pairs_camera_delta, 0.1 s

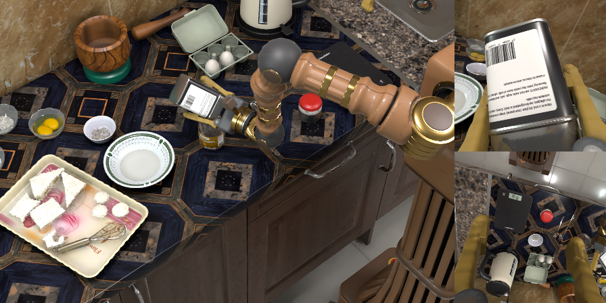R 359 -355 1716, 3 61 79, -79 49 -36, 100. L -72 -133 1888, -83 -43 35, 44 -89 -5, 81. Camera 1570, -2 -62 -79

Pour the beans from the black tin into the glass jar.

R: position x=+0 y=+0 z=+0 rotation rx=+0.0 ry=-0.1 rz=+0.1 | L: position x=+3 y=-1 z=-1 rotation rx=+0.2 ry=-1.6 rz=+1.2 grip=-15
